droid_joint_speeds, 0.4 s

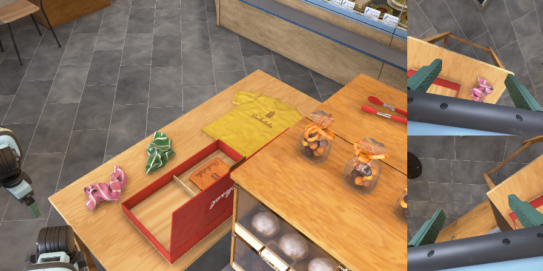R joints 143 22 -90 97 -62 98 -103, 428 -59 372, 0 0 -100, 0 100 0, 110. L joints 142 60 -74 129 129 -110 110, 299 253 387, 0 0 -100, -53 85 0, 110. Torso joints 435. Base. Camera 616 -677 1433, 22 69 -69, 95 -32 -2

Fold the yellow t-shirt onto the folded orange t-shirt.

[0.00, 0.00, 0.00, 0.00, 0.00, 0.00, 0.00, 0.00, -0.05, 0.31, -0.06, -0.12, -0.18, -0.14, 0.15, 0.00, 0.000, 0.000, 0.000, 0.000]
